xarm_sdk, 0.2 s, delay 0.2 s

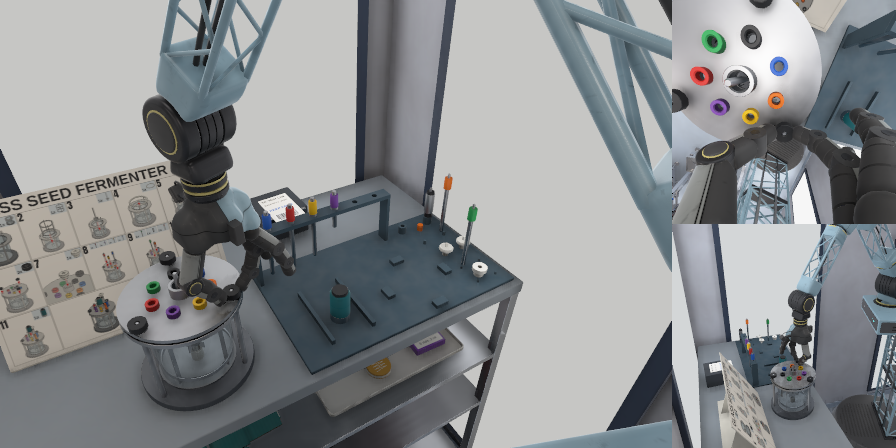R 552 370 196, 2 -3 -100, 58 -82 3, 19, tips 0 -22 175, 30 94 176, 0 20 177, -30 94 176. Camera 2 285 690, 81 -12 -58, -16 -99 -1
arm.set_servo_cartesian([552.5, 370.2, 196.2, 178.3, 0.1, 35.3])
arm.set_gripper_position(105)
arm.move_thumb(0.0, -21.7, 174.6)
arm.move_index(30.3, 94.3, 176.3)
arm.move_middle(0.0, 20.5, 177.1)
arm.move_ring(-30.3, 94.4, 176.3)

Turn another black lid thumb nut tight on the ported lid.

arm.set_servo_cartesian([552.1, 369.5, 196.1, 178.1, 0.0, 34.5])
arm.set_gripper_position(124)
arm.move_thumb(0.0, -24.0, 174.1)
arm.move_index(30.3, 94.1, 176.3)
arm.move_middle(0.0, 21.7, 177.3)
arm.move_ring(-30.3, 94.3, 176.3)
